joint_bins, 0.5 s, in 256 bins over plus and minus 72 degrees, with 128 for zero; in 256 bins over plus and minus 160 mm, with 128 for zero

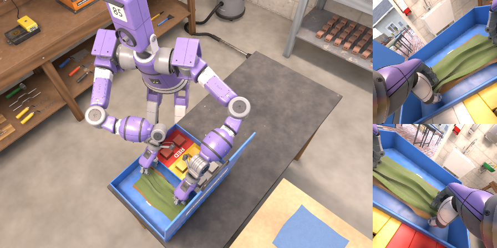R joints 96 1 -98 94 39 -104 123, 458 76 36, 0 0 -100, 86 -50 0, 30, tips 15 24 125, 24 69 126, 7 69 125, -10 40 66. L joints 95 60 -89 92 75 -36 5, 563 258 37, 0 0 -100, -87 50 0, 30, tips 15 -24 124, 23 -69 125, 6 -69 125, -10 -40 66. Torso joints 424. Base. Camera 967 437 1300, -53 -17 -83, -22 97 -6

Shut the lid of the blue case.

144 127 132 138 146 120 133 79 128 128 128 128 128 128 128 128 128 128 128 128 139 136 133 140 134 113 129 80 128 128 128 128 128 128 128 128 128 128 128 128 128 128 128 128
